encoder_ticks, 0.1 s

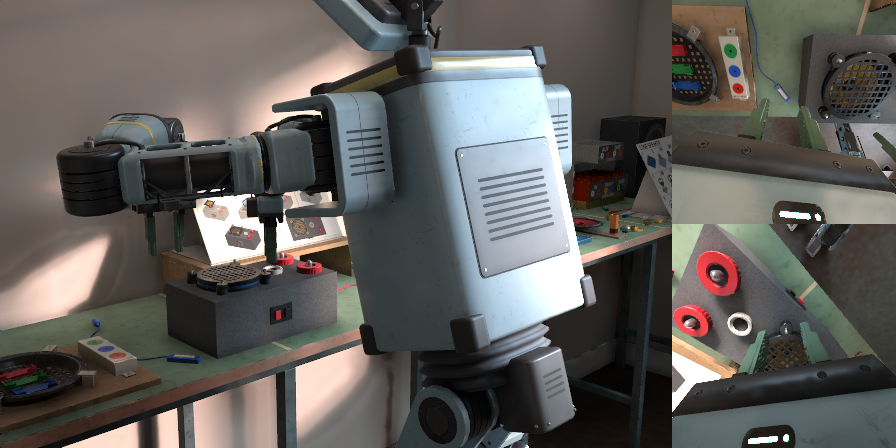R joints 103 -3 -91 93 -94 90 39, 365 102 175, 0 0 -100, -83 55 0, 44. L joints 98 63 -77 117 -92 95 41, 420 307 212, 0 0 -100, -21 -98 0, 40. Torso joints 475. Base. Camera -871 1043 576, 72 -65 -22, -67 -74 0
3215,2016,1013,3106,973,3068,2495,44,3158,2764,1168,3380,999,3134,2519,40,475,0,0,2048

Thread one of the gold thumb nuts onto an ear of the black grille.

3229,2060,1022,3172,990,3074,2289,44,3158,2764,1168,3380,999,3134,2519,40,475,0,0,2048
